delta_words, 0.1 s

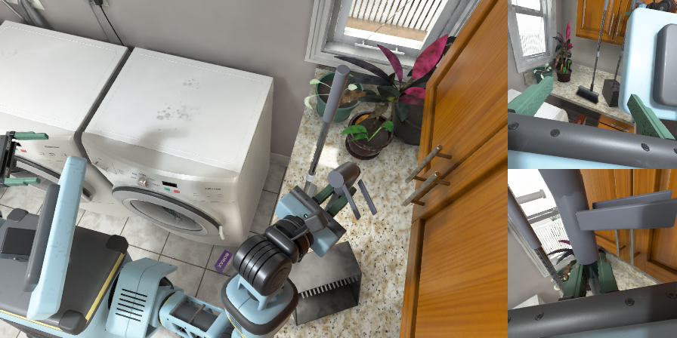R 151 579 239, 72 18 67, 69 0 -73, 16. L -557 753 401, 100 7 6, 5 8 -100, 110. Camera 2226, -2 90 44, 100 2 0

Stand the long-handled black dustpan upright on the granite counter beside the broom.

R left 4 down 9 near 2 tipaway 0 close 16 L right 2 away 1 tipaway 0
